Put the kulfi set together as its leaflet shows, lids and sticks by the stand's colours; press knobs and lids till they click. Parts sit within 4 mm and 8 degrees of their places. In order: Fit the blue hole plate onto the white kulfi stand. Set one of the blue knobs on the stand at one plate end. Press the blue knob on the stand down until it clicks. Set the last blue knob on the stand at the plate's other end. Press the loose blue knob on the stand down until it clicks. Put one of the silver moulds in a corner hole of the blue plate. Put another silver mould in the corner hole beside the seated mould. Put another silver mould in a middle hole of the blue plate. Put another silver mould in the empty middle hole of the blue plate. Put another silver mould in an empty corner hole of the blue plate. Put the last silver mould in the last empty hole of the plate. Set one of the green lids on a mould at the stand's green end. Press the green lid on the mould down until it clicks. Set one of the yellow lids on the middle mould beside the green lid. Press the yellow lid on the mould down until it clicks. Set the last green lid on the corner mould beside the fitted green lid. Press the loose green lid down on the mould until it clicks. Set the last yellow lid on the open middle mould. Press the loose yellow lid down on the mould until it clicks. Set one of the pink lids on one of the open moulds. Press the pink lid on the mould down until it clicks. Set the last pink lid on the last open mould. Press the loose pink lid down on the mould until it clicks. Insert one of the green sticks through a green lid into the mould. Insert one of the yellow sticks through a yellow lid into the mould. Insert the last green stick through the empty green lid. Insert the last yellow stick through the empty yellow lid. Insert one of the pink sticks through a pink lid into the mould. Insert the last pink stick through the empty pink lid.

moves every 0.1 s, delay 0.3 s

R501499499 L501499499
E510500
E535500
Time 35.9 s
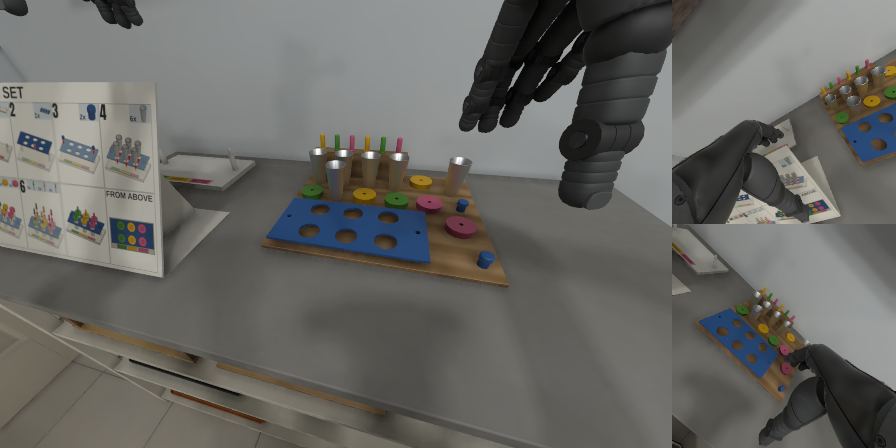C539 R529514289500600500506500600096t515488623i521606624m504606625r487607622l472604602e598498250 L437492327500600500494500400096t515512623i521394624m504394625r487393622l472396602e404501262 E504518

E565500
E586500
E588500
E567500
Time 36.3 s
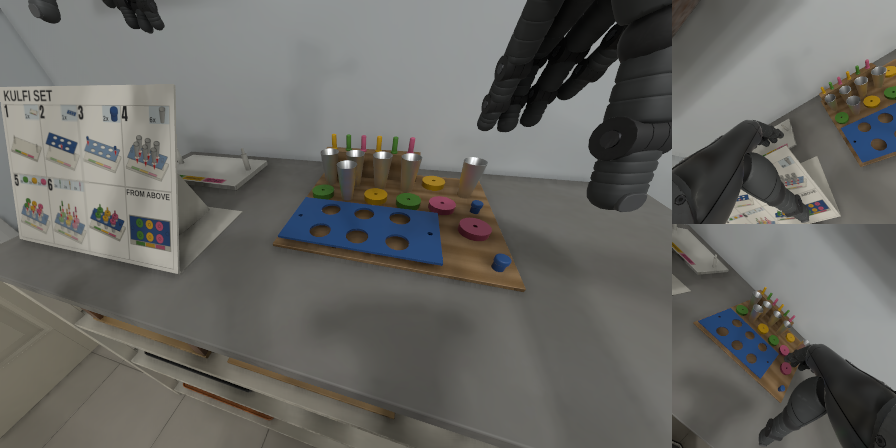C538 R535514286500600500517500599096t515488623i521606624m504606625r487607622l472604602e600498239 L448492334500600500483500401096t515512623i521394624m504394625r487393622l472396602e408501272 E511518

hold
hold
hold
hold
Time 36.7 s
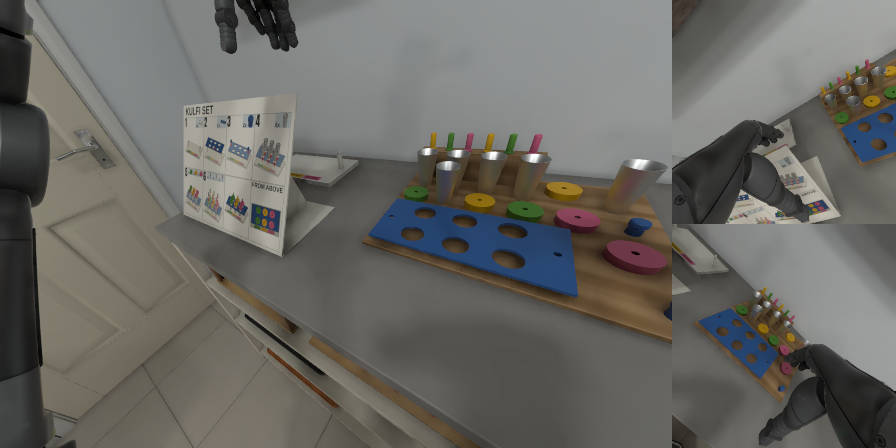C536 R550514274500600500544500590096t515488623i521606624m504606625r487607622l472604602e599499211 L480493344500600500457500410096t515512623i521394624m504394625r487393622l472396602e424502297 E528518

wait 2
R501499497
R507497488
R515495476
R523492463 L500498498
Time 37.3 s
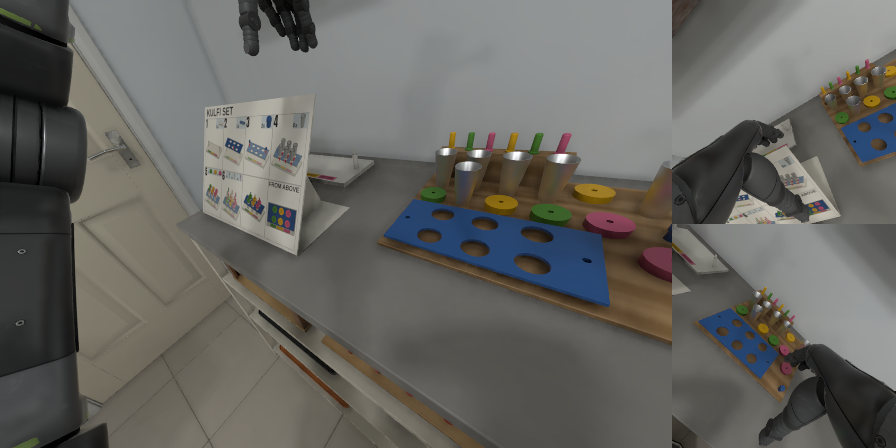C536 R552515272500600500546500589096t515488623i521606624m504606625r487607622l472604602e599499208 L484493345500600500454500411096t515512623i521394624m504394625r487393622l472396602e426502299 E530518

R529491455
R532490451e519516461
R533491449e517517460
R532491450e513517458
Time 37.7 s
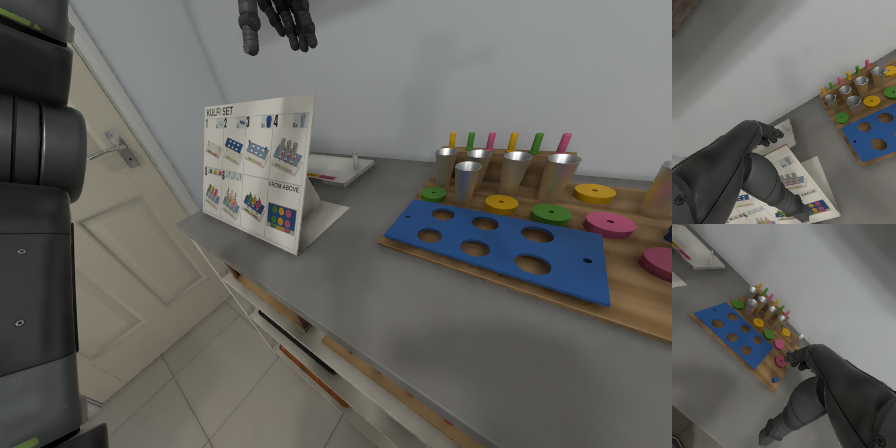C536 R558513262500600500547500589096t515488623i521606624m504606625r487607622l472604602e603501202 L484493345500600500454500411096t515512623i521394624m504394625r487393622l472396602e426502299 E530518

R525494461e508514465
R513497481500500500500
hold
hold
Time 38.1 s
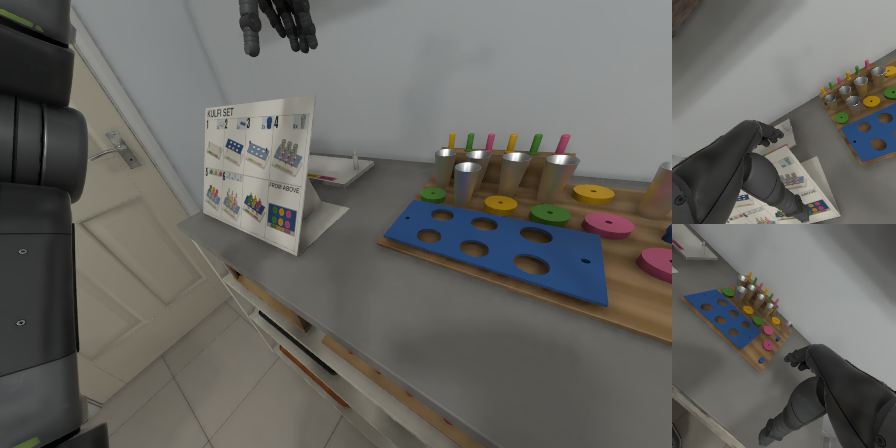C536 R572510243500600501547500589096t515488623i521606624m504606625r487607622l472604602e610508185 L484493345500600500454500411096t515512623i521394624m504394625r487393622l472396602e426502299 E530518

R498499500
hold
hold
hold
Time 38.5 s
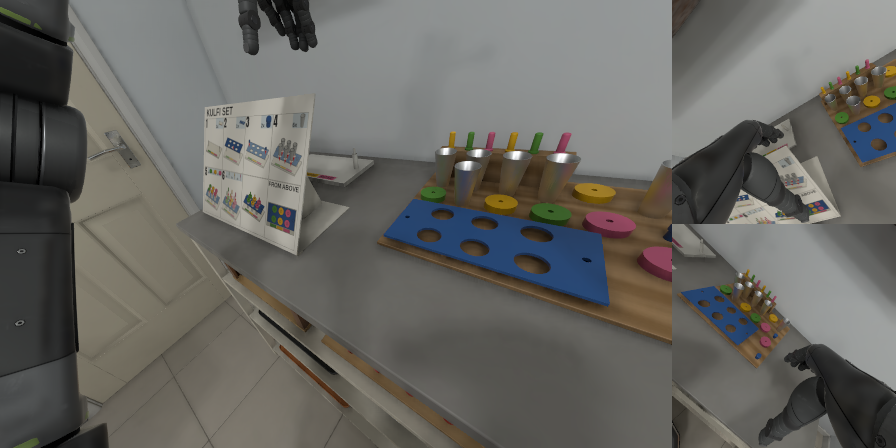C536 R574509240500600500546500589096t515488623i521606624m504606625r487607622l472604602e611510180 L484493345500600500454499411096t515512623i521394624m504394625r487393622l472396602e426502299 E530518

R499498499
hold
hold
hold
R499498498 L499498498
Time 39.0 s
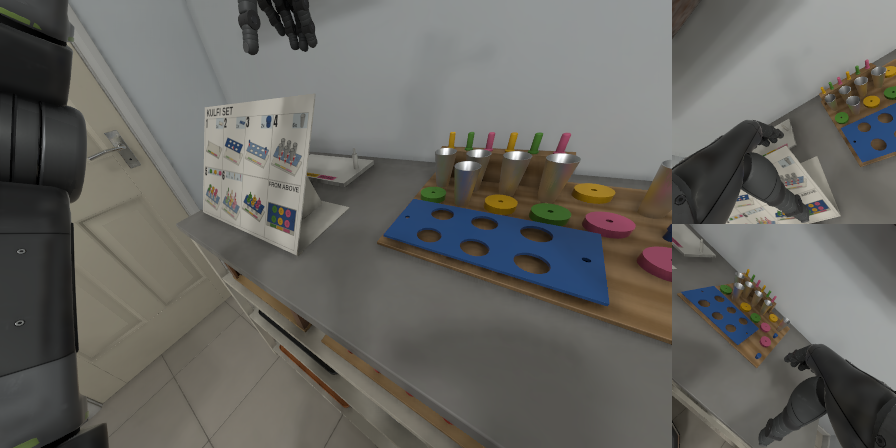C536 R574509240500600500546500589096t515488623i521606624m504606625r487607622l472604602e611510181 L484493345500600500454500411096t515512623i521394624m504394625r487393622l472396602e426502299 E530518

R498494497e499495498 L498494497e502498502
R498489496e499490497 L498488497501500500500e503495502
R498484496e499486497 L498483496e503490501
R498482497501500499500e499484498 L498481497e503486500
R499478498e499480498 L499478498e504482498
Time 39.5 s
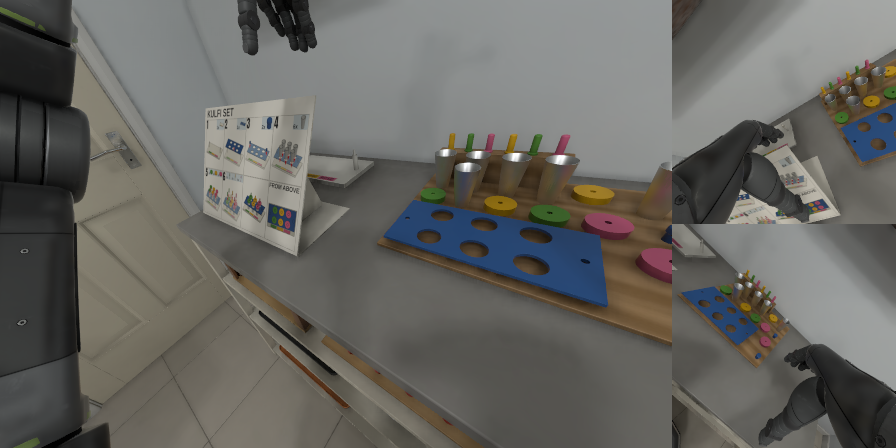C535 R574509240500600500546500589096t515488623i521606624m504606625r487607622l472604602e611511181 L484493345500600500454500411096t515512623i521394624m504394625r487393622l472396602e427503300 E530518

R499475499e499478499 L499474498500500499500e505478497
R499471499e498476501 L500471498e507475495
R499472499e497476501 L499471499e507475494
R499473499e497477499 L499473500e506475494
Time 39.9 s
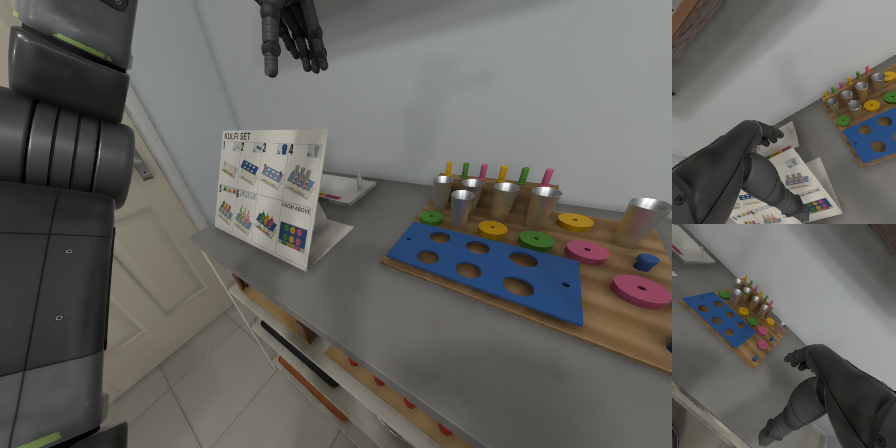C532 R577512246500600502547498588096t515488623i521606624m504606625r487607622l472604602e613514186 L488496352500600501453501412096t515512623i521394624m504394625r487393622l472396602e433508308 E530518

R500477499e498478497 L500477499e503477494
R500477499e498479497 L500477499501500500500e502478494
R499479499e498480497 L499479499e502479495
R499478500e498480498 L499478500e504479494
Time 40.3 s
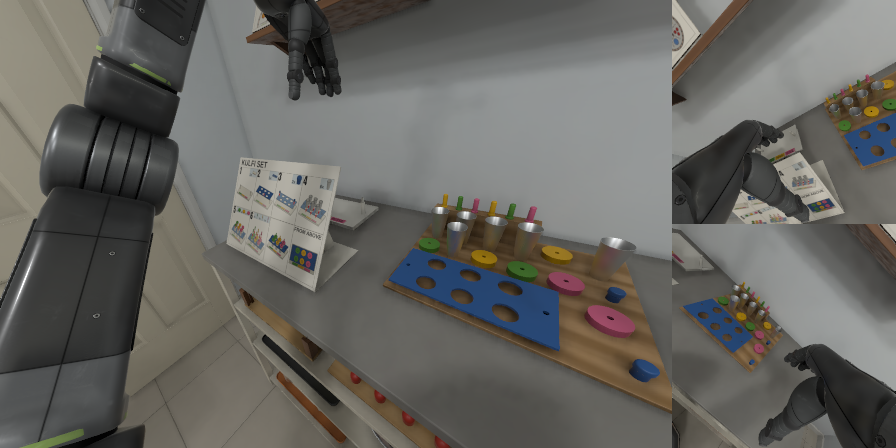C529 R581515253500600501548499588096t515488623i521606624m504606625r487607622l472604602e616517193 L493498359501600500452501412096t515512623i521394624m504394625r487393622l472396602e440511313 E530518

R499480500e498481498 L499480500e503480495
R499480500e499482498 L500480500500500500500e503480495
R499478499e498481498 L500479499e504478495
R499477499e498480498 L500478499e504478494
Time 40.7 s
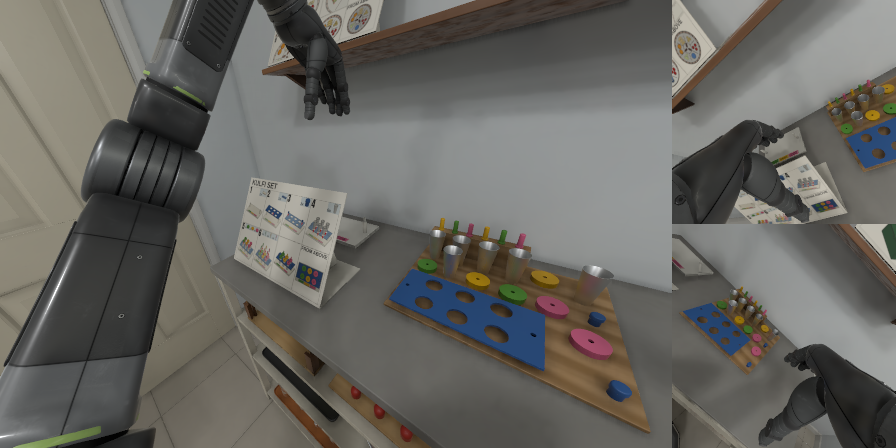C527 R584517258500600501548499587096t515488623i521606624m504606625r487607622l472604602e618520197 L497500365501600501452501413096t515512623i521394624m504394625r487393622l472396602e444514317 E530518

R500480499e499481498 L499480499e502480495
R500480500e499482499 L499480500e503479495
R500480500e499482498 L500480500e503479495
R499479500e498481499 L500480500e504480495
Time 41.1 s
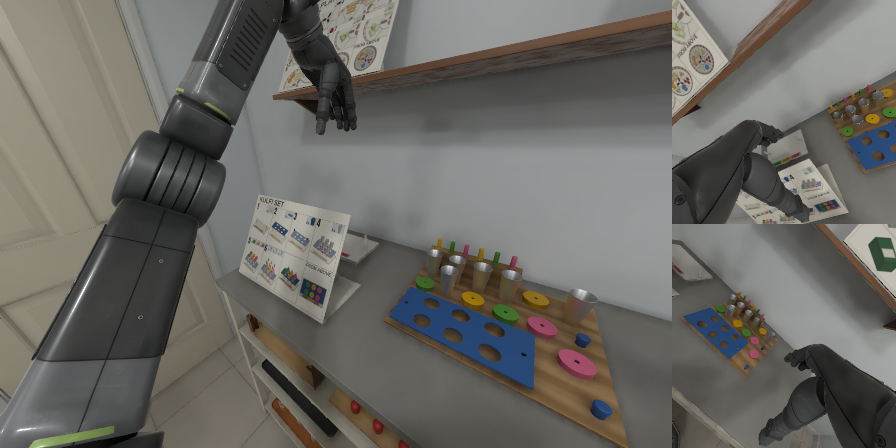C524 R588519264500600501549499587096t515488623i521606624m504606625r487607622l472604602e620522202 L501502371500600501451501413096t515512623i521394624m504394625r487393622l472396602e450515321 E530518

R499480499e498482499 L499480500500500500500e504480495
R499481499e499482499 L499480499e503480496
R500479499e499481500 L499479499e504479496
R500479500e499481500 L500479500e504479496
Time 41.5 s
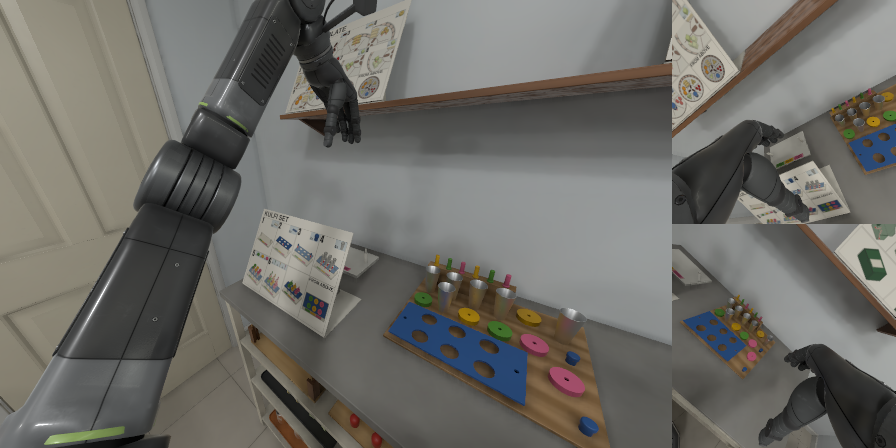C522 R590520268500600501549499587096t515488623i521606624m504606625r487607622l472604602e621525205 L503504375500600501451501413096t515512623i521394624m504394625r487393622l472396602e453517323 E530518

R499478500e498480501 L500479500e505478495
R499481500e499482501 L499481500e503481497
R499480500e499482501 L499480500500500500500e503480497
R500479500e499481501 L499480500e503479497
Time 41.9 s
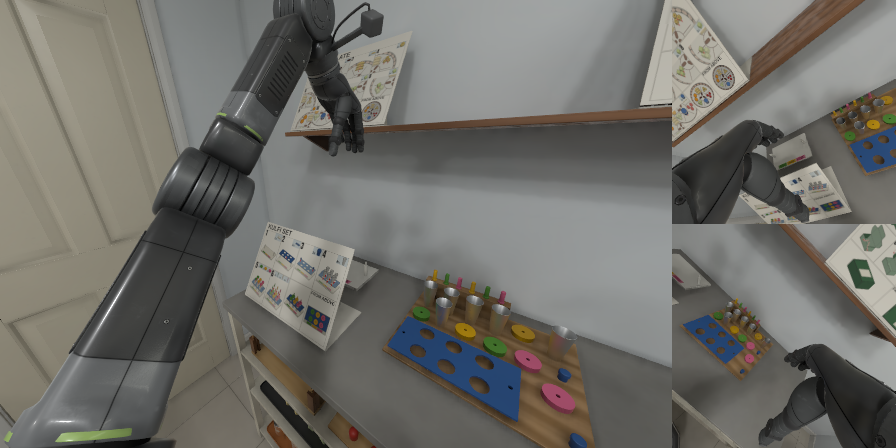C521 R593522271500600501549499587096t515488623i521606624m504606625r487607622l472604602e623526208 L506505379500600500451501413096t515512623i521394624m504394625r487393622l472396602e457518325 E530518

R500478500500500501500e499481502 L500479500e504478496
R499479500e499482502 L500480500e504480497
R499480500e499481501 L500480499e504481498
R499482499e500482500 L499482499e503482499
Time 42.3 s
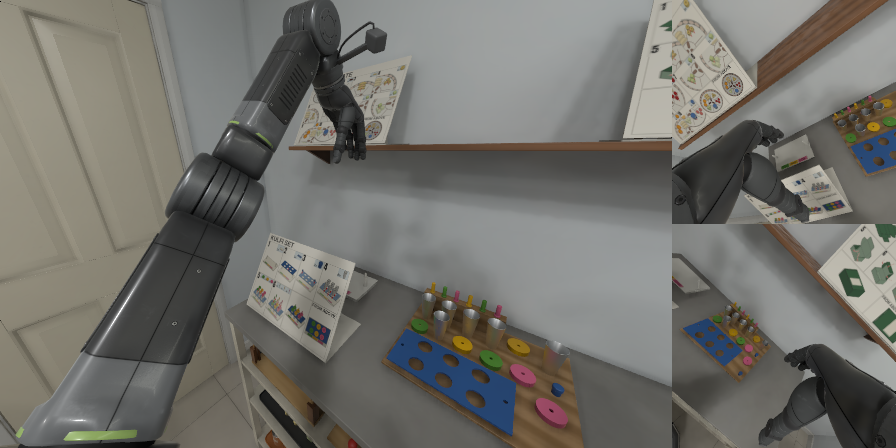C520 R594523274500600501549499587096t515488623i521606624m504606625r487607622l472604602e624528211 L507506382500600500451500413096t515512623i521394624m504394625r487393622l472396602e460518326 E530518

R500482499e500482500 L499481500500500500500e503482499
R500480500e500480500 L499480500e503480499
R500479500e499479500 L499479500e504480499
R499481499499500500500e500480500 L499482500e503483501
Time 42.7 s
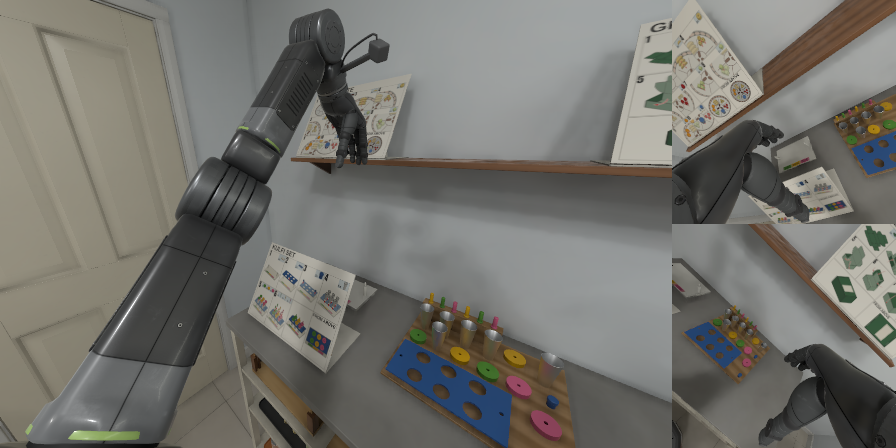C519 R595523276499600501549499587096t515488623i521606624m504606625r487607622l472604602e624529214 L509507384500600500451500413096t515512623i521394624m504394625r487393622l472396602e462519327 E530518

R499484499e501482499 L499484499e501487504
R499488499e502486498 L499488499e500491505
R499492499e501492499 L499493499e500495505
Le501498502
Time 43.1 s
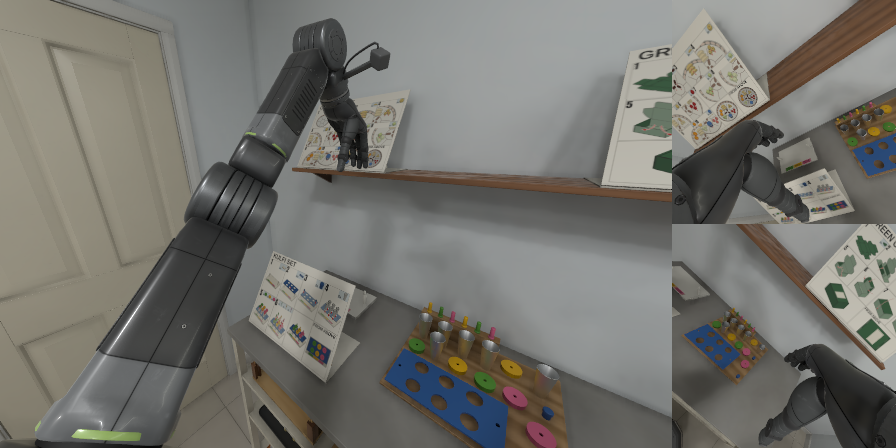C518 R596524278499600500549500587096t515488623i521606624m504606625r487607622l472604602e625529215 L510508386500600500451500413096t515512623i521394624m504394625r487393622l472396602e464520328 E530518

hold
hold
L498497498500500500500
hold
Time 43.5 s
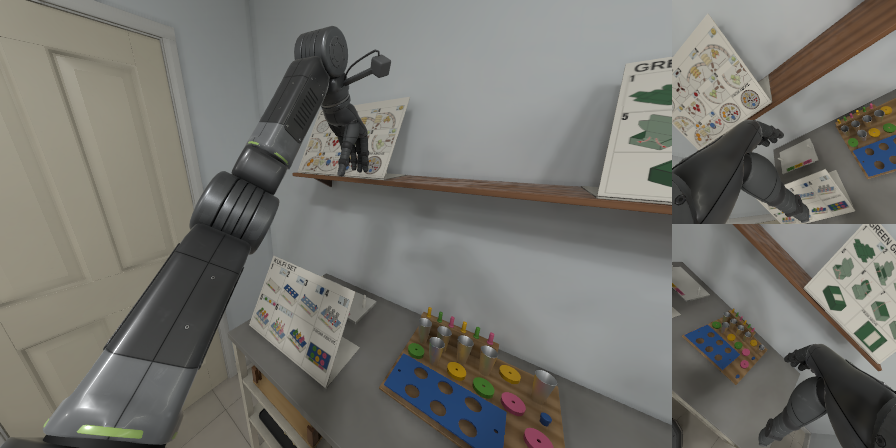C518 R596526278499600500549500587096t515488623i521606624m504606625r487607622l472604602e625529214 L510510386500600500451500413096t515512623i521394624m504394625r487393622l472396602e464522329 E530518

L499499499
E512510
E537531
E563555
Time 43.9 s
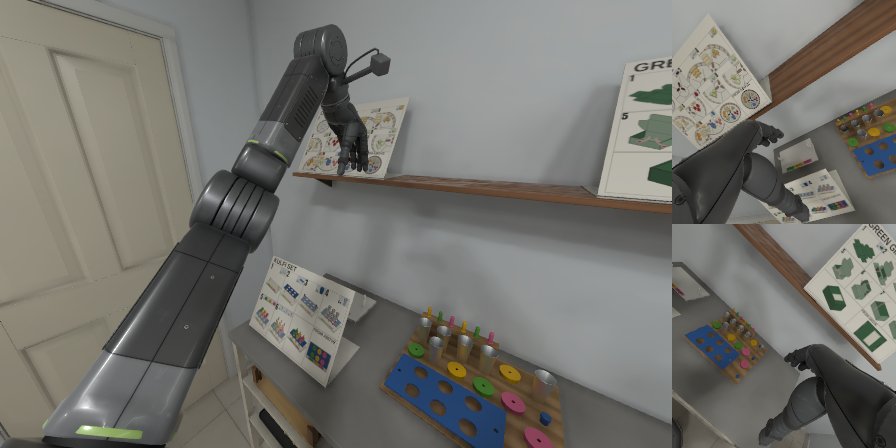C518 R596526278499600500549500587096t515488623i521606624m504606625r487607622l472604602e625529214 L510510386500600500451500413096t515512623i521394624m504394625r487393622l472396602e464521329 E530518

E577567
E568559
hold
hold
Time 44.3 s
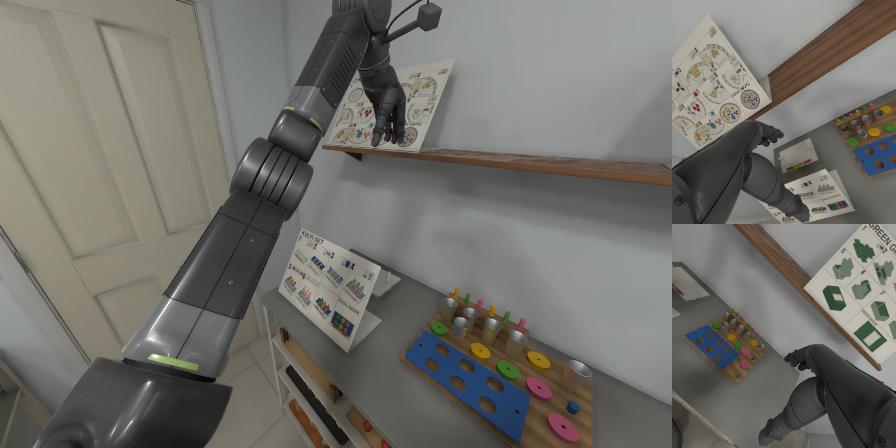C526 R603523262499600500562500578096t515488623i521606624m504606625r487607622l472604602e621526195 L535507383500600500438500422096t515512623i521394624m504394625r487393622l472396602e481518334 E539526

hold
hold
hold
hold
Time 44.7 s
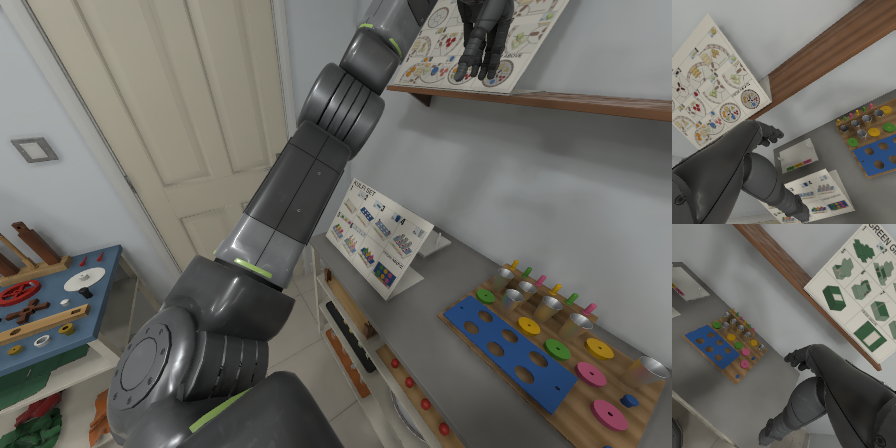C536 R607519243499600500576500565096t515488623i521606624m504606625r487607622l472604602e613523174 L563503375500600500424500435096t515512623i521394624m504394625r487393622l472396602e501515337 E550535

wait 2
Li501500500r500505501
Lm501500500r500528499l501515506
Li502500500m502500500r501560478l505546502
Lr502557452l507562477
Lr504531448l506545453
Lr502506469l503516461
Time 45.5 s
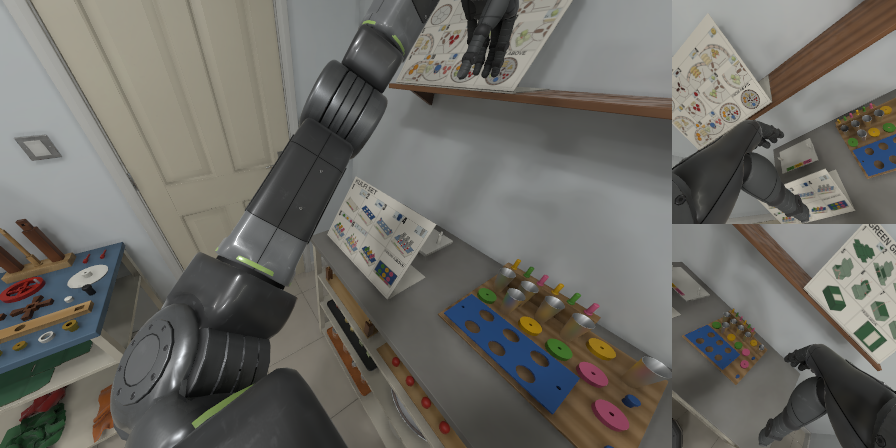C536 R607519243499600500576500565096t515488623i521606624m504606625r487607622l472604602e613523173 L564503374500600500424500435096t515512623i522395624m504394625r487404623l472400604e501515337 E550535

Ll500500480
Lr500500498l501500496
L502502500t500496501i500507501m500504500r500500499l501500497
L511510500t500490501i500513501m500510500
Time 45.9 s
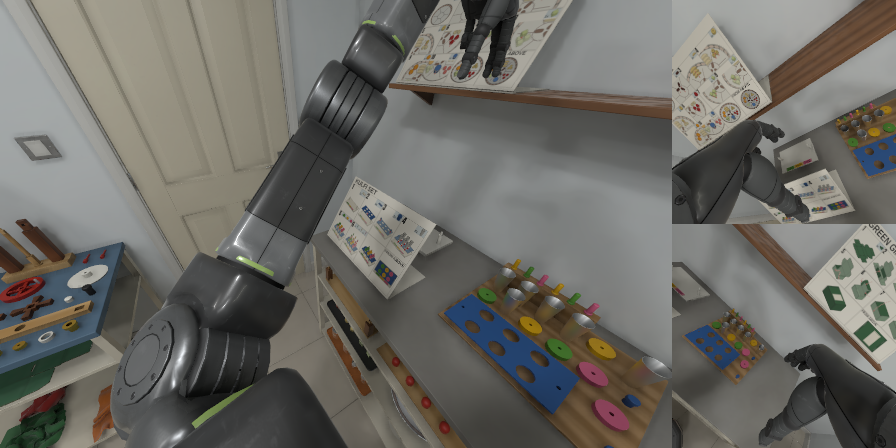C536 R607519243499600500576500565096t515488623i521606624m504606625r487607622l472604602e613523173 L564503374500600500424500435096t515512623i523394624m506394625r490460569l478462566e501515337 E550535

L522520500500501500500t500489501i501514500m500512500
L532530500500502500500t500487500i501511500m500512500
L538537499500502500500t500488500i500512500m500512500
L540541498500502500500t500488500i500506500m500512500
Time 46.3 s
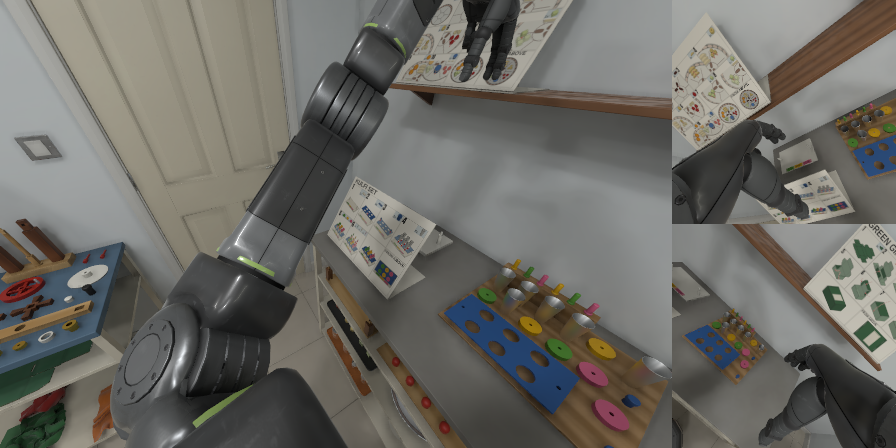C536 R607519243499600500576500565096t515488623i521606624m504606625r487607622l472604602e613523174 L566505375500600500424500435092t515507624i523403626m506399625r490460566l479461560e503516337 E550535

L538542496500502500500t500494500i500505500m500505500
L536543494500502500500t500496500m500505500
L534545493t500496500i500503500m500502500l500500499
L532546491500502499500t499500500i500501500m500501500
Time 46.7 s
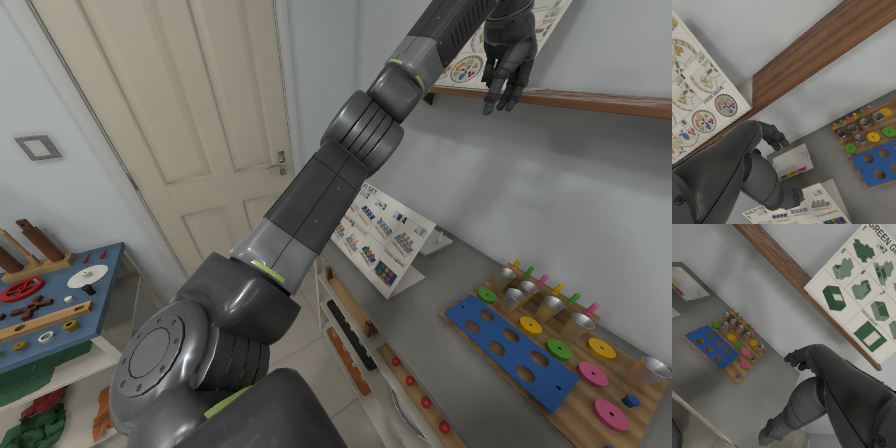C536 R607519243499600500576500565096t515488623i521606624m504606625r487607622l472604602e612523173 L582522374499600500422499438058t515490624i524417625m506416625r490460566l479461560e511527338 E550535

L531548490500502499500t500497500i500502500m500502500
L529549488500502500500t500499500i499500500m501501500
L527548487500502500500t500499500i500499500
L524548486500502499500i500499500
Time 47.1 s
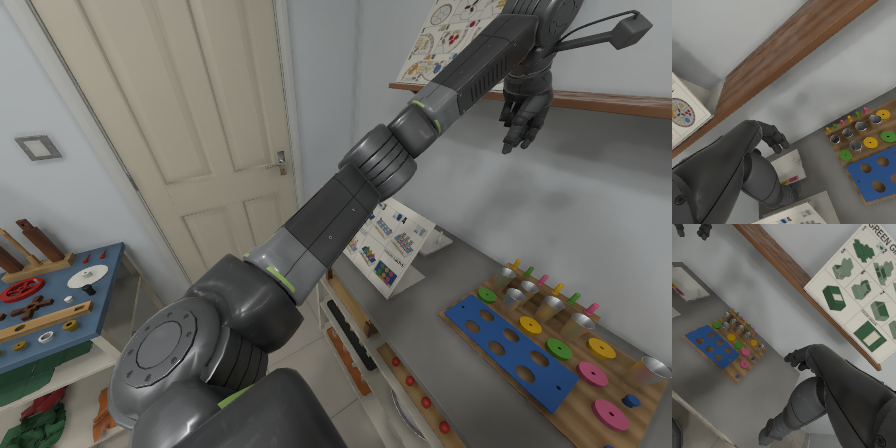C536 R607519243499600500576500565096t515488623i521606624m504606625r487607622l472604602e612523173 L595538372499600500421499439053t515487624i524420625m506419625r490460566l479461559e516535338 E550535

R498499500 L522550484500502499500
L520550483501502500500e505528498
L519550481500502500500
L518550480500502500500
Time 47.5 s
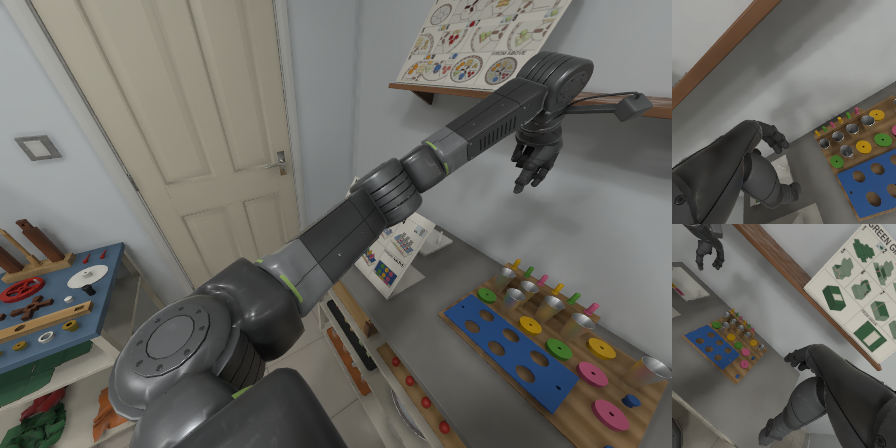C536 R607519243499600500576500565096t515488623i521606624m504606625r487607622l472604602e612523173 L607558367499600500419499442052t515486624i524420625m507420625r490460566l479461559e520548338 E550535

L516552479500502500500
L514551478500502499500
L511551477500502499500
L507550475500502500500
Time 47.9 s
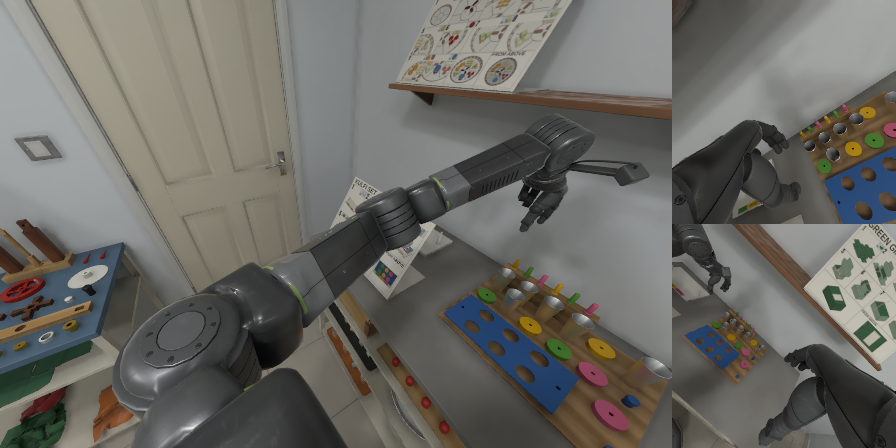C536 R607520243499600500576500565096t515488623i521606624m504606625r487607622l472604602e612523173 L615579360499600500417499444052t515486624i524420625m507420625r490460566l479461559e523560336 E550535

L501549472500502500500
L495548470
L490549470500502500500e487533499
L489549473e487530498
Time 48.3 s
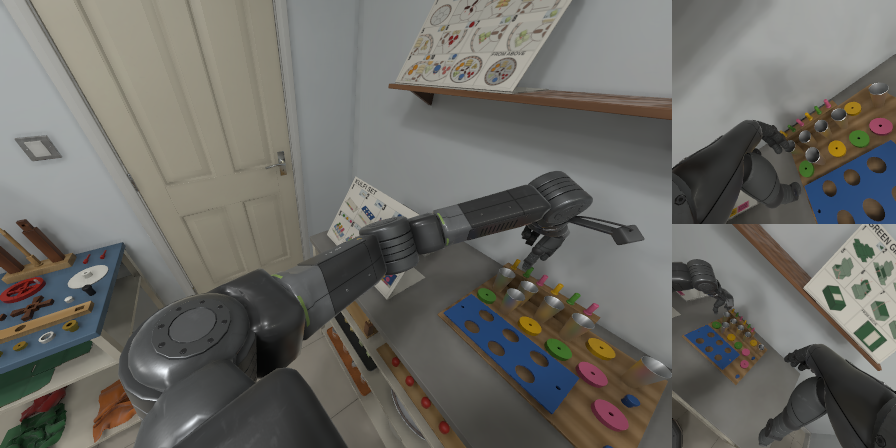C536 R607520243499600500576500565096t515488623i521606624m504606625r487607622l472604602e612523173 L621601350499600500416500446052t515486624i524420625m507420625r490460566l479461559e524573333 E550535

L489550478500502500500e488529496
L492547484e491526494
L495542491e494521493
L497533495e497515493
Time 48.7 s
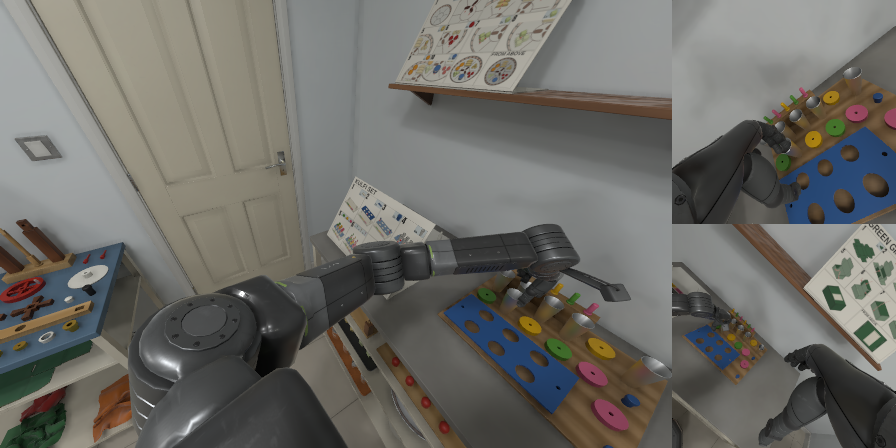C536 R607520243499600500576500565096t515488623i521606624m504606625r487607622l472604602e612523174 L619621339499600501414500448052t515486624i524420625m507420625r490460566l479461559e520586332 E550535

L498522498e498509495
L498514500
L498509501
L499505500
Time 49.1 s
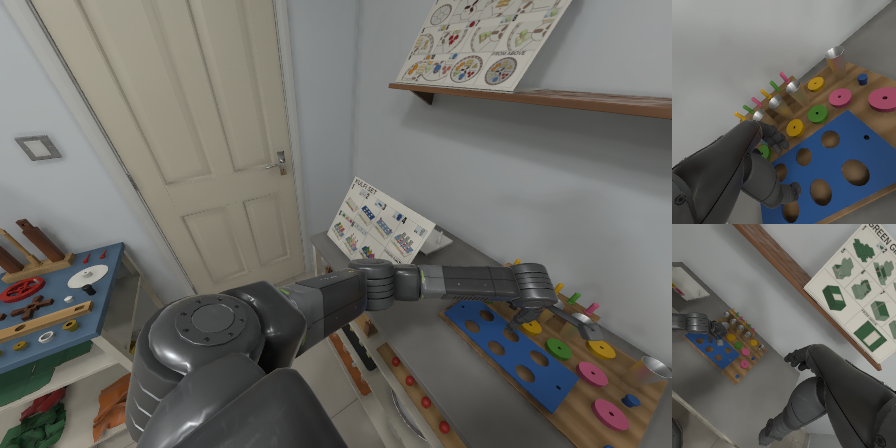C536 R607519243499600500576500565096t515488623i521606624m504606625r487607622l472604602e612523174 L617640334499600500414500449052t515486624i524420625m507420625r490460566l479461559e517596329 E550535

L499503500
L499501500
hold
hold
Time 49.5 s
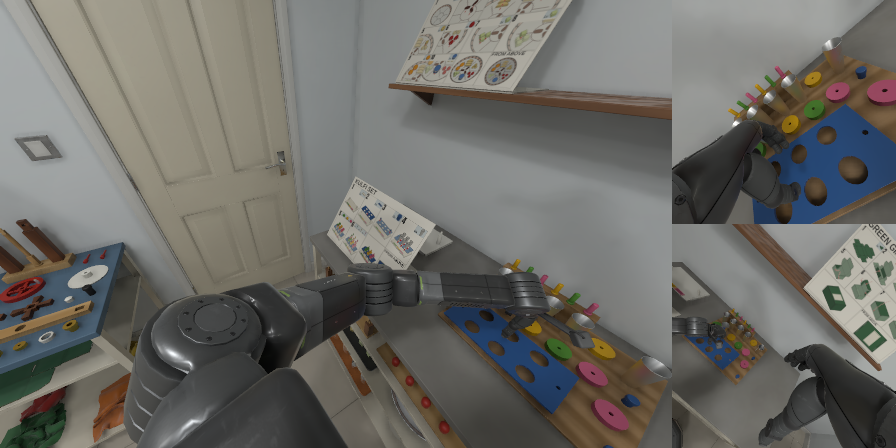C536 R607519243499600500576500565096t515488623i521606624m504606625r487607622l472604602e612523174 L617643334499600500414500449052t515486624i524420625m507420625r490460566l479461559e517597329 E550535

hold
hold
hold
L498498500
L497498500
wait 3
